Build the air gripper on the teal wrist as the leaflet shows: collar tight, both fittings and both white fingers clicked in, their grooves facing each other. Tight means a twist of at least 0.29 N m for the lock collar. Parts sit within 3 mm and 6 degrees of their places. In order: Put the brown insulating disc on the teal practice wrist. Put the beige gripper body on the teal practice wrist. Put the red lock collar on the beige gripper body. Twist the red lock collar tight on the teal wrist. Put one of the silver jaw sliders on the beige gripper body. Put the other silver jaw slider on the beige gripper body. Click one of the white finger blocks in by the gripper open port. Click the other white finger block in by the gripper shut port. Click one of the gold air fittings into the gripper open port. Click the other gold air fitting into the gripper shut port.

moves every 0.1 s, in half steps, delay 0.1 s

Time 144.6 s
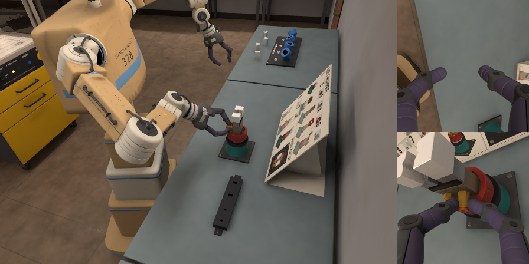C540 R514663452578560517470560426009t500488645i500513646e454609379 L519649557540591496584461462040t500528646i500472647e473566606

Rt500497500i500503500
hold
R496498501
R486498506t500497501i500503501
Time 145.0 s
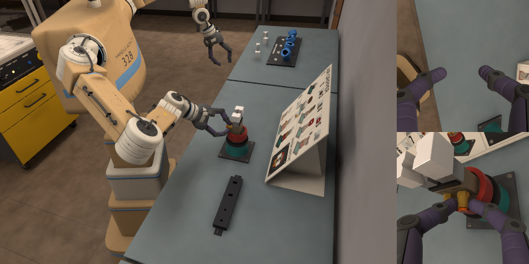C540 R514663452578560517470560426011t500486645i500514646e454609379 L519649557540591496584461462040t500528646i500472647e473566606

R476498510t500497501
R470498516t500497501i500501500
R470498513
R479500504e518498518
